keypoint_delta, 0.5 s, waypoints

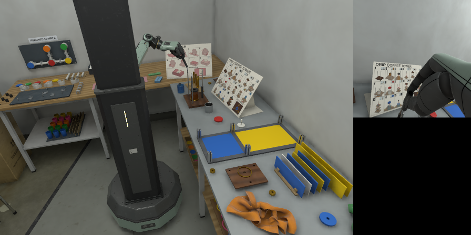R -2 550 1653, 55 83 13, 78 -45 -44, 1, tips 19 40 148, 22 67 150, 8 54 76, -13 51 67. Base. Camera 885, -4 54 84, 100 7 0

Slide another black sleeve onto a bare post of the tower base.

R581490455414514548410533551t504515495i502485495m500499500r500499501 B500500500
